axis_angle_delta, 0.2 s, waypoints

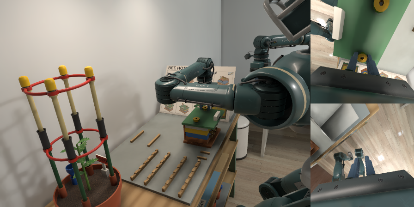R 329 -228 194, 0 1 -100, 3 -100 -1, 18. L 418 79 140, 0 1 -100, 88 47 0, 26. Base. Camera -236 798 566, 77 -51 -37, -58 -80 -11

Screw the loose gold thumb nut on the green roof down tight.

right position: 0.1 0.0 0.1; rotation: -0.07 -0.89 0.44 0.6
left position: 0.0 -0.1 0.0; rotation: 0.00 0.00 1.00 11.9; gripper: 3.5
base: 0.0 0.0 0.0
